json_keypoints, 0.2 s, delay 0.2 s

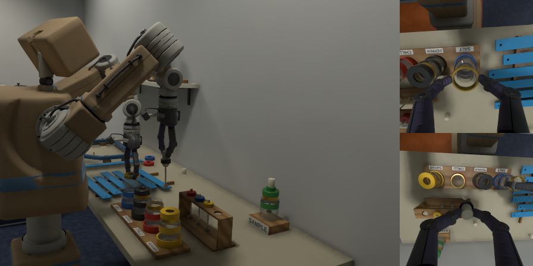R 355 -107 251, 2 6 -100, 0 100 6, 14, tips 0 -15 144, 0 16 145. L 306 81 137, -1 -1 -100, 0 100 -1, 47, tips 0 30 146, 0 -34 146. Base. Camera -126 -1146 527, 49 85 -18, 87 -49 4
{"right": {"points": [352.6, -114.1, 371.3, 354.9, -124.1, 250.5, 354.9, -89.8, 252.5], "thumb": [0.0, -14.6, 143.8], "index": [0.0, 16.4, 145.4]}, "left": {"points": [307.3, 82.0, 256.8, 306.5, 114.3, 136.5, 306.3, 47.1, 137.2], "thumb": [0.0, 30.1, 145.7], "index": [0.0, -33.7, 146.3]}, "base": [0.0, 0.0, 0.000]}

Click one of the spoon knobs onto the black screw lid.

{"right": {"points": [352.5, -114.1, 371.3, 354.9, -117.3, 250.9, 354.9, -96.8, 252.1], "thumb": [0.0, 24.2, 116.9], "index": [0.0, -37.6, 98.4]}, "left": {"points": [306.4, 81.2, 231.7, 306.3, 105.6, 111.3, 306.1, 53.4, 112.0], "thumb": [0.0, 7.2, 138.3], "index": [0.0, 4.8, 132.4]}}
